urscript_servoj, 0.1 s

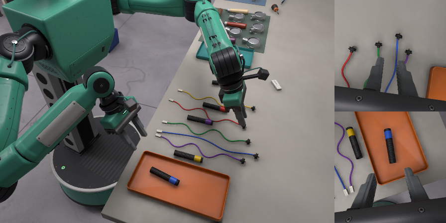R joints 60 53 -44 128 -118 103 59, 542 -259 152, 48 3 -88, 0 -100 -3, 46. L joints 97 6 -94 62 75 -79 69, 782 -17 147, 42 4 -91, 17 -98 4, 22. Torso joints 571. Camera 852 -630 768, -34 60 -72, 87 50 0
servoj([1.0466, 0.9223, -0.7659, 2.2384, -2.0554, 1.7927, 1.0319]) # right
rq_move(148) # right
servoj([1.6971, 0.1036, -1.6339, 1.0871, 1.3124, -1.3793, 1.1979]) # left
rq_move(205) # left
set_torso([0.571])

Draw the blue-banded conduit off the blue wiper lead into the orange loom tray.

servoj([1.0763, 0.9396, -0.7880, 2.2496, -2.0270, 1.7873, 1.0505]) # right
servoj([1.7045, 0.1143, -1.6303, 1.1080, 1.3191, -1.3921, 1.2047]) # left
